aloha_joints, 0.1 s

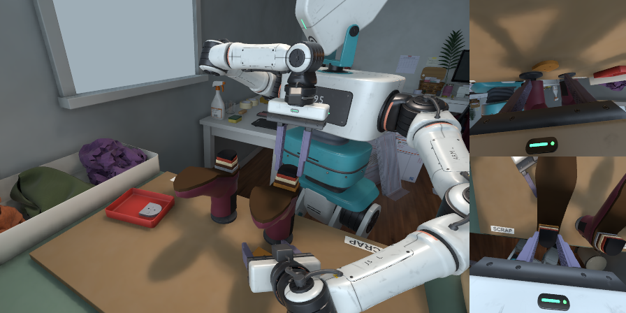R joints 111 3 -86 97 -69 92 -105, 330 66 236, 1 1 -100, 35 -94 -1, 46. L joints 73 35 -92 60 -36 88 -109, 442 106 68, -49 -73 -49, 83 -56 0, 88. Torso joints 275. Base. Camera 790 378 522, -60 -68 -43, -76 65 3
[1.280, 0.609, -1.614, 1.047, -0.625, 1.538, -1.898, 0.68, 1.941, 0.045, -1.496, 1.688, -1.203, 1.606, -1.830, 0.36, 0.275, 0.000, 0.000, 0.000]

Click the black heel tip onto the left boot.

[1.282, 0.605, -1.613, 1.036, -0.623, 1.546, -1.899, 0.68, 1.915, 0.040, -1.522, 1.689, -1.216, 1.593, -1.837, 0.23, 0.273, 0.000, 0.000, 0.000]
